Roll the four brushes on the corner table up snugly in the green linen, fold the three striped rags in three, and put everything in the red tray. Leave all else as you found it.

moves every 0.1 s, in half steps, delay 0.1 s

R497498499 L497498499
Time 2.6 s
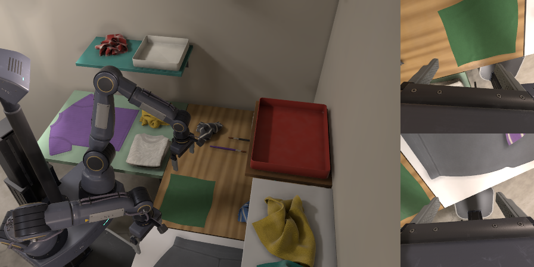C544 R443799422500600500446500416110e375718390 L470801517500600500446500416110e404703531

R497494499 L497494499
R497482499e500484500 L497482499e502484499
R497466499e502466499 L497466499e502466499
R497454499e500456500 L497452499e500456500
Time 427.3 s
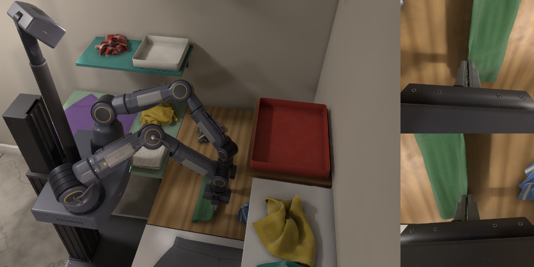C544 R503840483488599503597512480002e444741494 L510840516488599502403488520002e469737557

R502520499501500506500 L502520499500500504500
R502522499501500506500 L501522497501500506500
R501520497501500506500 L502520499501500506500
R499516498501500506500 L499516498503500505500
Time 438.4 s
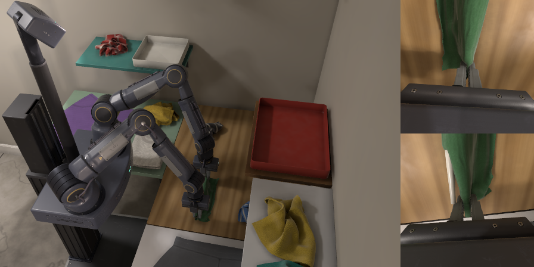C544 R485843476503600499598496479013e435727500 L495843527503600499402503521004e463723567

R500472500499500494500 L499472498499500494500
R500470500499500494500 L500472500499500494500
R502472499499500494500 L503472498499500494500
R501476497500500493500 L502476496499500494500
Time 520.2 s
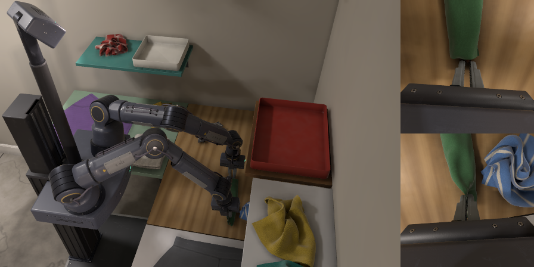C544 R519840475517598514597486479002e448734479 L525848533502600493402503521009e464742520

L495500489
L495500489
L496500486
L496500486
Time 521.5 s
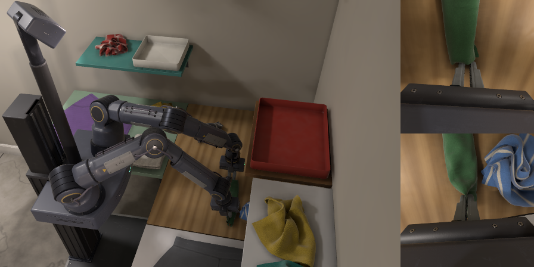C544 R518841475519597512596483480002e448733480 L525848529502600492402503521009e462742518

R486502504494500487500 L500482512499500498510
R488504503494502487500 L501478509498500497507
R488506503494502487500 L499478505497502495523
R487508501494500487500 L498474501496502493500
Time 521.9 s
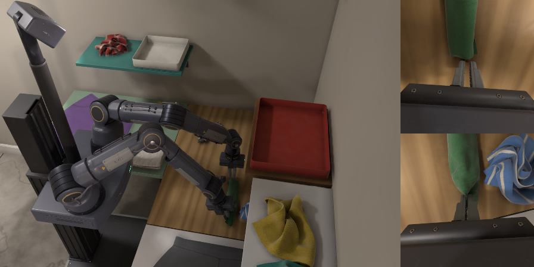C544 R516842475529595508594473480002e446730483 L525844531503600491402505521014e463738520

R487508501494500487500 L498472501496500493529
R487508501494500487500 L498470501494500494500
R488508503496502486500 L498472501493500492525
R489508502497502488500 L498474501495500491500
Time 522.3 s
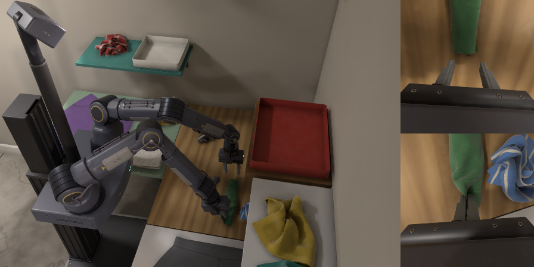C544 R514844476538593504591464481002e445727483 L525839532508599487403510521055e461732521

R491508501495500489500 L498476501496500493518
R493506500495500489500 L497482499494500494500
R496502500495500489506 L500488500494500494500
L498494501
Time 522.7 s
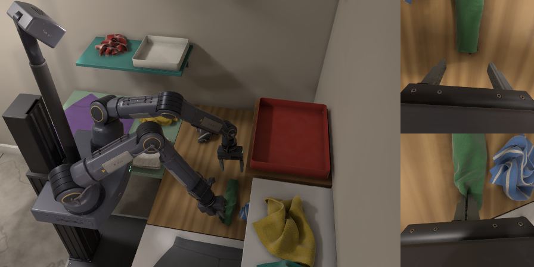C544 R512845476546589501588455481002e446725478 L525835532513598484403516520080e460726523

R497496499499500498509
R497496499501500502500
R499496498502500503514
R499496498
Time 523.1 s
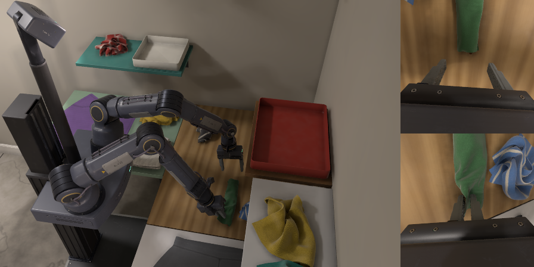C544 R512845476546589501587455482016e446725476 L525834532514598483404517520080e460725524

R498494501501500502500
R497492499500500504500
R495490496501500506504
R493486492501500506500
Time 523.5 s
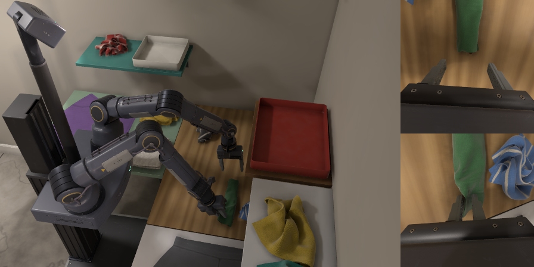C544 R512844476544590502588457482020e445725479 L525834532514598483404517520080e460725524

R491484489501502506500
R493484488501500506500
R494482487501500506516
R495482484502500508500
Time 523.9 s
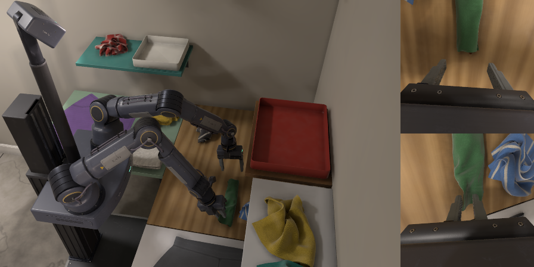C544 R511841474539592503590462481027e443723482 L525834532514598483404517520080e460725524

R496484481503500510517
R498484473505500511500
R500484469505498511515
R502484468505498511500
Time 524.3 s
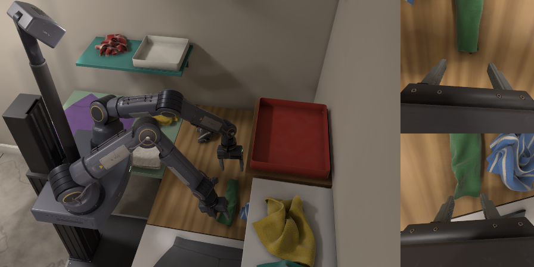C544 R511838469532594505593469480058e443722481 L525834532514598483404517520080e460725524

R500484469505500511515
R500486472505500511500
R500488477505500509500
R499492487503500505500
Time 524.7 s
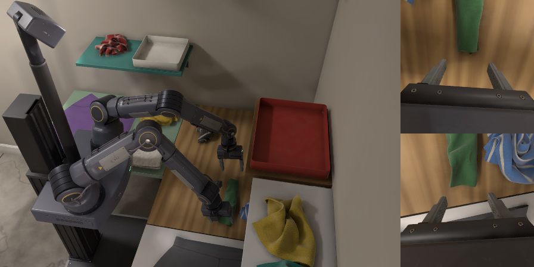C544 R511835463524597509595478480080e445722477 L525834532514598483404517520080e460725524

R499496494
hold
hold
R483492492500500500500 L496500474503500501497
R468484482e491474482 L491504447507500503494
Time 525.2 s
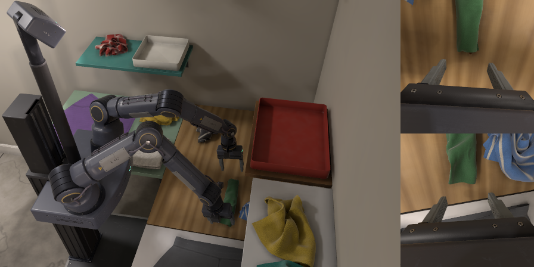C544 R511834462523597509596479479080e445722476 L525834532514598483404517520080e460725524

R457478475501500502500e487464475 L488504423509500504500
R453476472 L488506418509500504491
R448476473499500503500 L487506417509500504500
R449478475500500504500 L488508426508498505497
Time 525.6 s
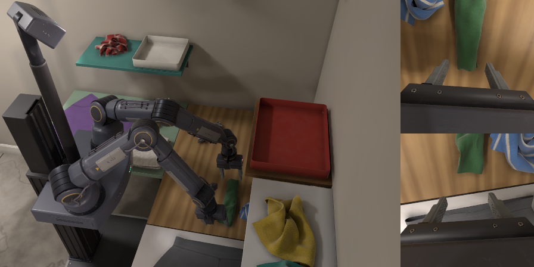C544 R504830457522597510596480479080e442715472 L523835518511599488403513521071e456729512

R452482478 L489510436508498505500
R454488481502500503503 L494512455507500503500
R457496486512498504500 L497514472507500503500
R458502488522498505505 L498518485
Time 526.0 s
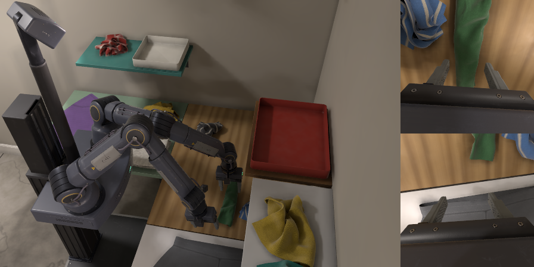C544 R494827452520597510596482479080e438708468 L521838504508600494403509521068e452735503

R457506491527498507500 L499524491502500503500
R459506494527498507508 L499528494502500503500
R460506496529498506500 L498530497504500502500
R466504497528498504500 L498528497504500502500
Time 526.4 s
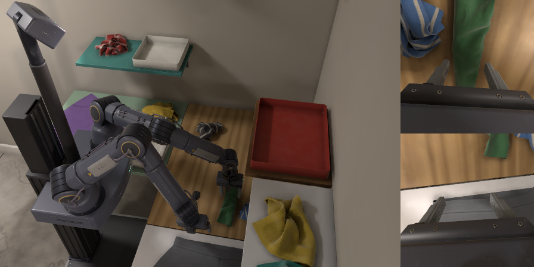C544 R485828450515595528597491478088e439706453 L521843502505600497402506521068e452741502

R475504497526498505500 L498522497502500503500
R483502499526498505500 L497514499502500503494
R491500501516498504500 L498506501
R496500500505498501503 L498500501500500500489
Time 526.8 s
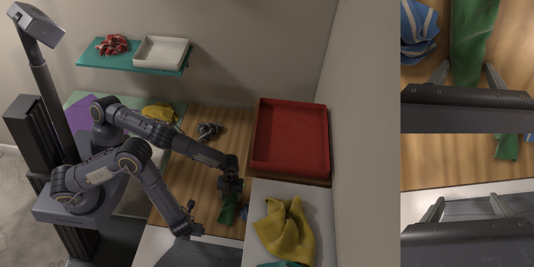C544 R480829449512588546598498479088e440709440 L521848501503600499402503521068e453747501

hold
R499498503 L498498501500500500483
L497500502
L497500502500500500494
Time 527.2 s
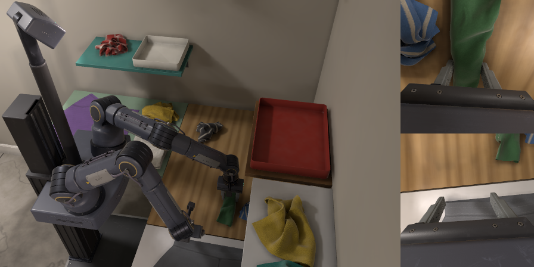C544 R479829449511587549598500479089e440709439 L521848501503600500402503521051e453747501

hold
L496498500499500498494
hold
L497498502500500500495
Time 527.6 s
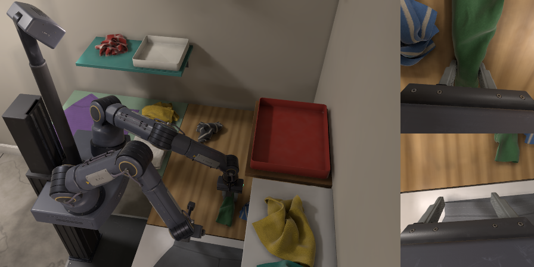C544 R480829449511587549598500479091e440709439 L521848501503600499402503521039e453747501

L497498502
L497498502500500500494
hold
hold
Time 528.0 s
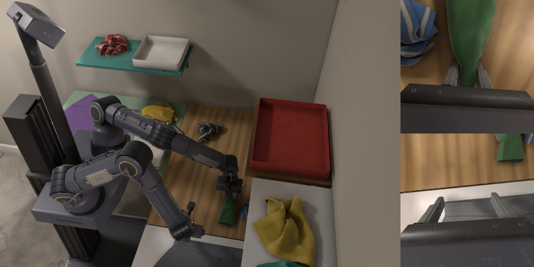C544 R480829449511587549598500479091e440709439 L521848501503600499402503521028e453746501

hold
hold
L497500502
R498500504 L498498504
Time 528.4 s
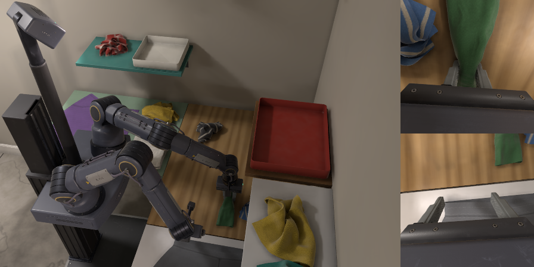C544 R480829449511587549598500479091e440709439 L521848501503600499402503521029e453746501

hold
hold
hold
hold
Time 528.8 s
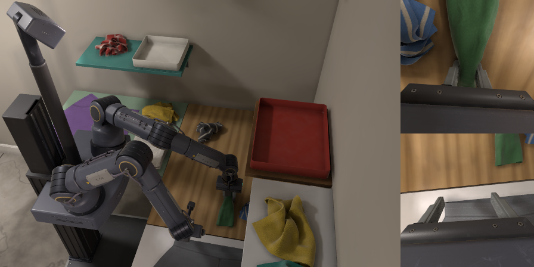C544 R480829450511587549598500479091e440709439 L521848501503600499402503521028e453746501

L498498501500500500497
L498498501500500500497
L498500501500500500497
L497500502500500500497
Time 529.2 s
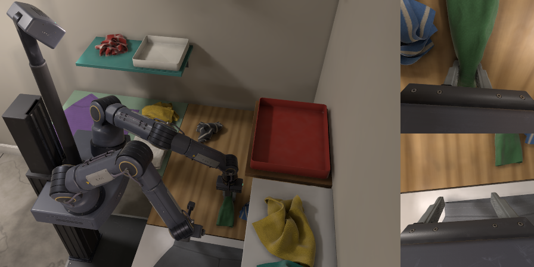C544 R479829450511587549598500479091e440709439 L521848501503600499402503521028e453746501

hold
L498498501
hold
L498498501500500500495
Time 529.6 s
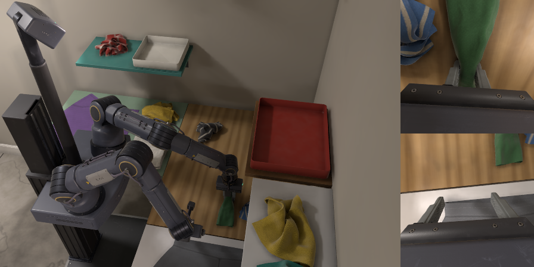C544 R479829450511587549598500479091e440709439 L521848501503600499402503521026e453746501

hold
hold
hold
L498498501499500498496
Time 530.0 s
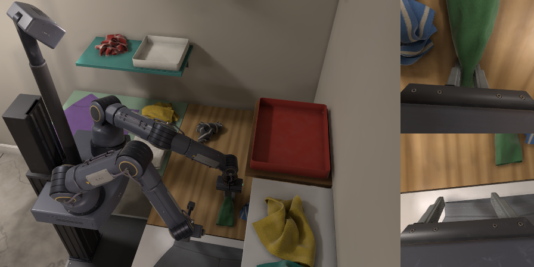C544 R479829450511587549598500479091e440709439 L520848501503600500402503521021e453746501

hold
hold
hold
L498498501500500500491
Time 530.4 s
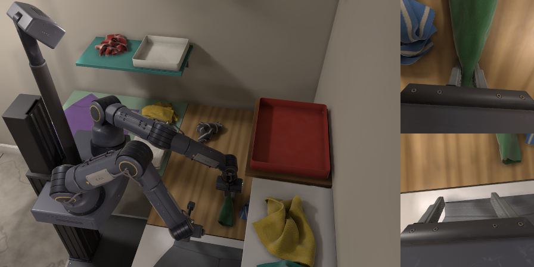C544 R479829450511587549598500479091e440709439 L520848501504600499402504521018e453746501

L498498501500500500491
L498498501500500500493
L498498501500500500493
L498498501500500500494
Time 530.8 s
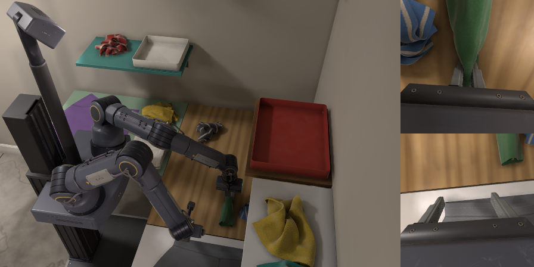C544 R479829450511587549598500479091e440709439 L520848501503600499402503521013e453746501

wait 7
L498488501500500496500
L497478502498500492500
L494470501498500492500
L492468502499500491500e488464496
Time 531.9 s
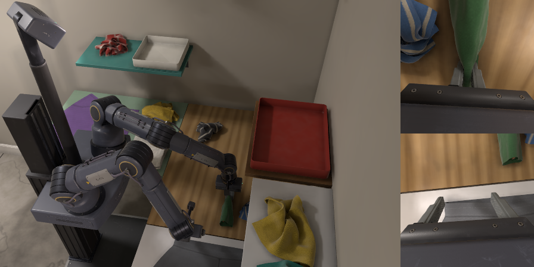C544 R480829450511587549598500479091e440709439 L520846501506600499402507521013e452743500

L494466501499500491500
L494468501498500489500
L491470501496500486500
L488472500496500481500
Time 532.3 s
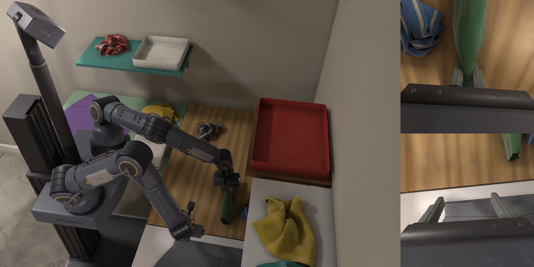C544 R479829450511587549598500479091e440709439 L519840501513599498403513521013e448735499

L487474501495500480500
L485476502494500478500
L483482503496500479500
L480488502498500480500
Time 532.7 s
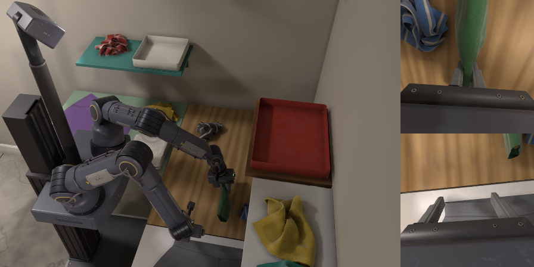C544 R479829450511587549598500479091e440709439 L517834501528596494406528520013e443724499

L479496504496500486500
L477504505498500492500
L474512504499500494500
L472518503
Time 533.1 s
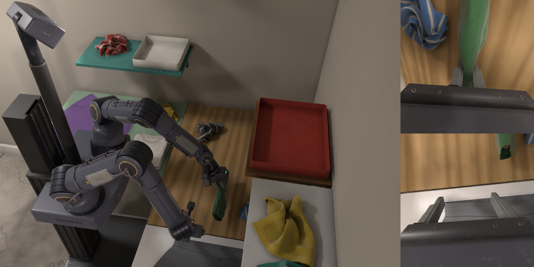C544 R479829450511587549598500479091e440709439 L513834502538592492410539519013e442718502

L471522506498500497500
L471524506498500497500
L469522507499500494500
L470518504
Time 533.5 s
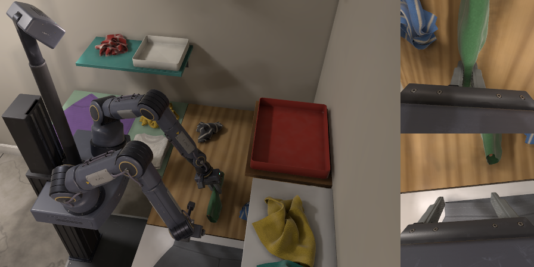C544 R479829450511587549598500479091e440709439 L507838502541591491411541519013e448715512

L471512506498500497500e535508565
L469512503498500497500e528512551
L468512505500500496500e524514544
L466512506500500496500e520516532
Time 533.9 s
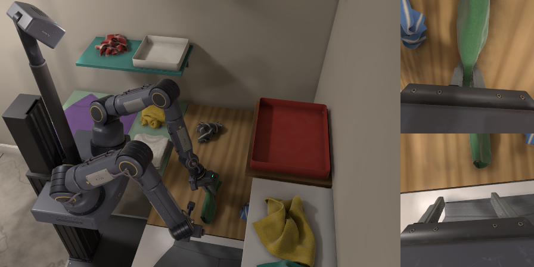C544 R479829450511587549598500479091e440709439 L501842503544590491412544518013e456716528

L466510506498500497500e516516526
L465510505498500497500
L468510505498500497500
L475508506500500496500
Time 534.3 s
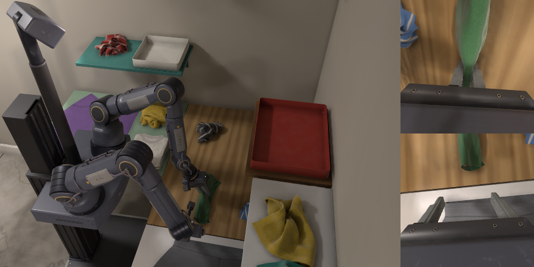C544 R479829450511587549598500479091e440709439 L494845504546588490414547518013e460719534

L481504504500500496500
L487502501
L492500502499500498500
hold
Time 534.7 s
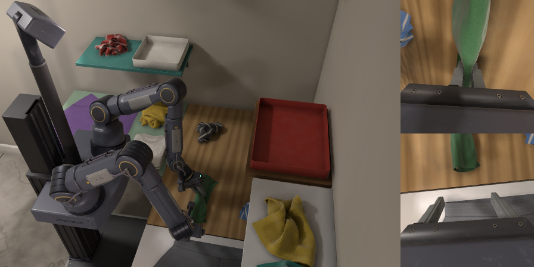C544 R479829450511587549598500479091e440709439 L490846505549587490415550518013e462721537

hold
hold
hold
L498498501500500496510
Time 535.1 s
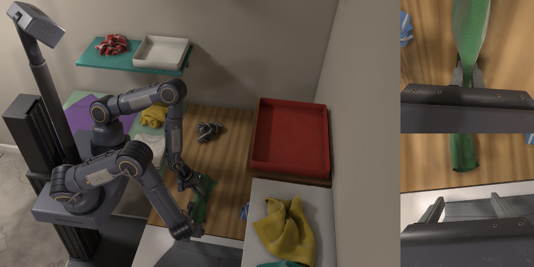C544 R480829450511587549598500479091e440709439 L490846505549587490415550518013e462721537

L496498500499500491505
L496498500499500491500
L497496502498500492507
L495496503497500490500
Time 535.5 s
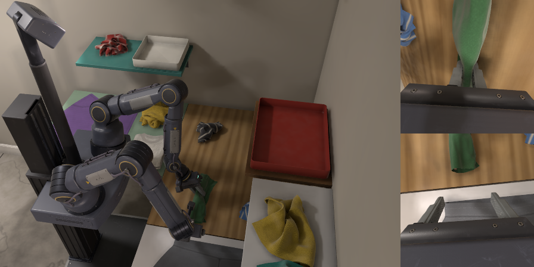C544 R479829450511587549598500479091e440709439 L489846505553584489418554518020e463723538

L494496501498500492508
L493496500499500498500
L493496500500500504506
L494496501502500508500
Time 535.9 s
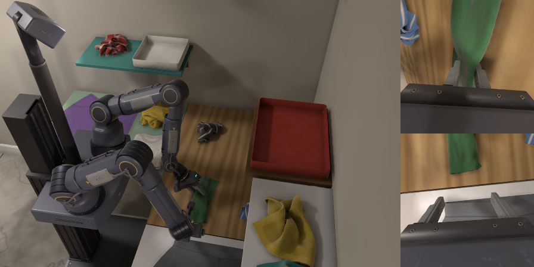C544 R480829450511587549598500479091e440709439 L488845505556582488420557517031e464724539

L495496503502500508506
L492496502502500511500
L489498502502500511506
L492498502502500508500
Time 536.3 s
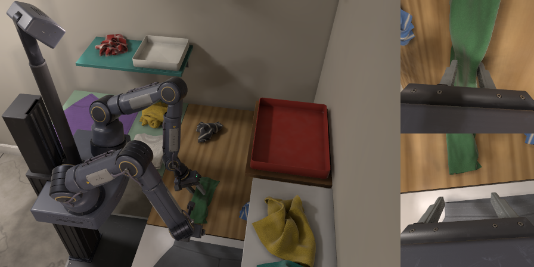C544 R480829450511587549598500479091e440709439 L487845505550586489416551518043e462721538

L493498504502500508505
L492498502502500511500
L491498501503500512504
L494500501503500512500
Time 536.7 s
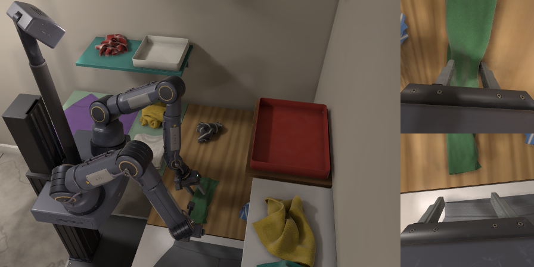C544 R480829450511587549598500479091e440709439 L486845506544589491412545518053e460718537

L494498501502500511505
L493500504502500511500
L494500501502500511504
L495500503503500512500e473486448
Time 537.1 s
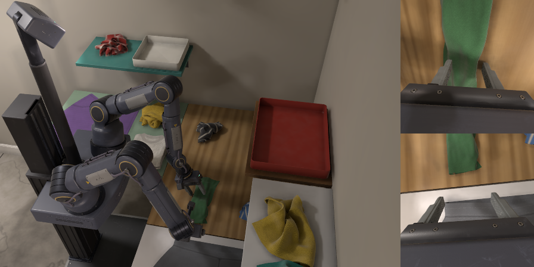C544 R479829450511587549598500479091e440709439 L485845506536593492409537519062e458715533

R498498501500500500493 L495498503505500511500
R500498504494500501500 L495494503505500511500
R503498512486500504486 L498484501502500511500
R507500524481500504500 L502472499500500507500
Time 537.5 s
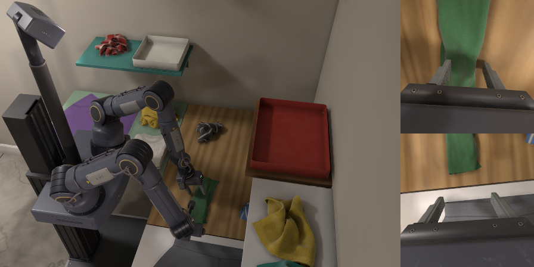C544 R480829450510588546598500479091e440709440 L484844506528596495406528520062e451712520

R508498533481500504479e502494557 L503464498501500506503
R511498538480500502500 L502470499502500508500e433512417
R513500541480500502493 L503476501503500510497
R515504547480500502500 L508488509502500511500
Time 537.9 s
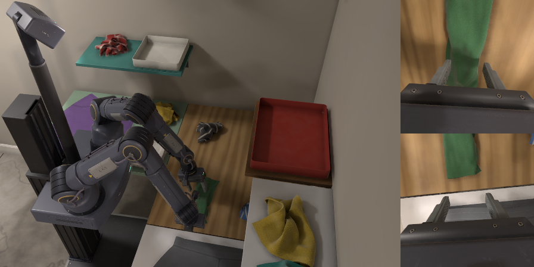C544 R482829457507594533598500480063e440707453 L485838506522597495405523520063e436712501

R515504547480500502500 L511494514502500511500
R508504533487500501500 L507500512502500508500e516502511
R501500513 Le524486532
Le529480543
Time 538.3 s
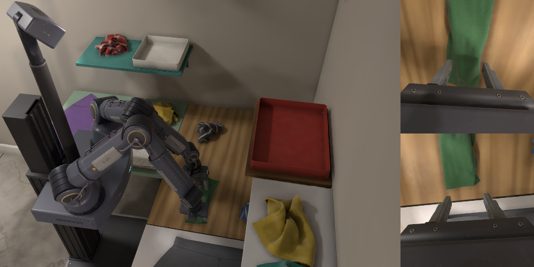C544 R485830465506597523598499479063e439709468 L487837508516599497403516521059e435714498

Le526482543
L498498501e523486538
Le521488534
R503502512496500500492 L504498507501500502493
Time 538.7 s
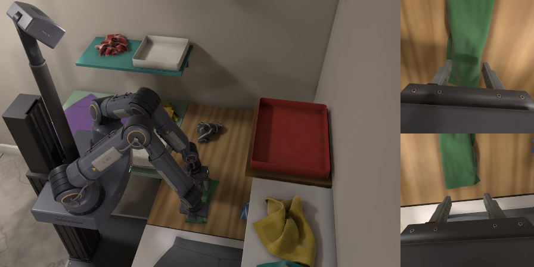C544 R485830465506597523598499479063e439709468 L487837508516599497404516521059e440710506

R511512538487500501500 L518498522501500506500
R513514548485500502500 L523498526500500507500
R506508534 L515500517500500504500e516506514
Le510500513
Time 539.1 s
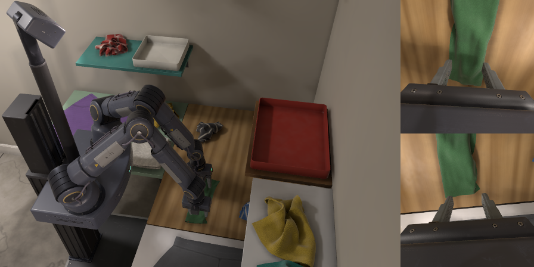C544 R487832472505599515598498480055e439712478 L491837511512599497403512521053e443710510

R500500504497500499493 L502498503501500502494
R509510530488500500500 L516496518501500506500e520506521
R514516550485500502500 L527498528502500508500e528512530
R507510535 L518500522e522506529
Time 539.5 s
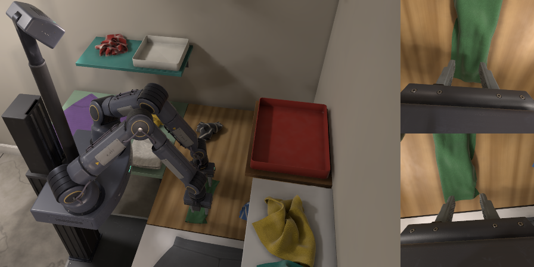C544 R488834477504599510598498480048e438715484 L493837514509600499403509521046e446711514

R502502511497500499500 Le513500522
R499500503497502499492 L500496500500500500494
R505506520491502501500 L509498511500500504500
R509510534484500500500 L520498521501500509500e519514519
